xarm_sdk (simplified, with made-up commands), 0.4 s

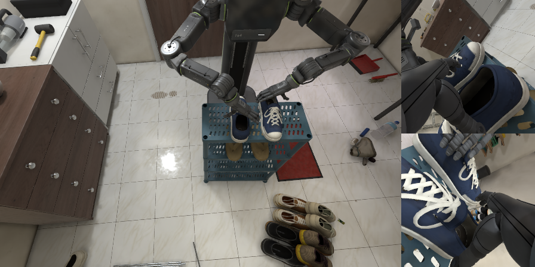R 576 -80 852, 26 -4 -96, 14 99 0, 81, tips 12 -31 89, 18 110 90, 3 111 91, -11 111 88, -26 104 71. L 469 79 852, 18 0 -98, 2 100 0, 81, tips 13 31 89, 18 -110 90, 3 -111 91, -11 -111 88, -26 -105 69. Base. Camera 1039 -237 1559, -49 -3 -87, 0 100 -3
right.set_servo_cartesian([576.0, -80.1, 851.6, -179.9, 15.4, 172.2])
right.set_gripper_position(850)
right.move_thumb(12.4, -31.2, 89.2)
right.move_index(17.6, 109.9, 89.9)
right.move_middle(3.2, 111.1, 91.1)
right.move_ring(-10.7, 111.2, 87.9)
right.move_little(-26.0, 104.5, 70.7)
left.set_servo_cartesian([468.6, 79.2, 851.5, -180.0, 10.1, 178.6])
left.set_gripper_position(850)
left.move_thumb(13.2, 30.8, 89.0)
left.move_index(17.5, -110.1, 89.7)
left.move_middle(3.3, -110.7, 90.7)
left.move_ring(-10.7, -110.7, 87.6)
left.move_little(-26.3, -105.4, 69.5)
base.move(0.0, 0.0, 0.0)

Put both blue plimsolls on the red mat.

right.set_servo_cartesian([576.1, -80.0, 817.7, -179.9, 15.5, 172.1])
right.move_thumb(12.4, -31.4, 89.0)
right.move_middle(3.2, 110.4, 91.7)
right.move_little(-26.0, 104.3, 70.5)
left.set_servo_cartesian([468.3, 79.4, 818.3, -180.0, 10.2, 178.6])
left.move_thumb(13.1, 31.0, 88.8)
left.move_index(17.5, -110.6, 89.5)
left.move_middle(3.3, -110.7, 90.6)
left.move_ring(-10.6, -110.7, 87.5)
left.move_little(-26.3, -105.9, 69.8)
base.move(-0.1, -0.1, 0.0)
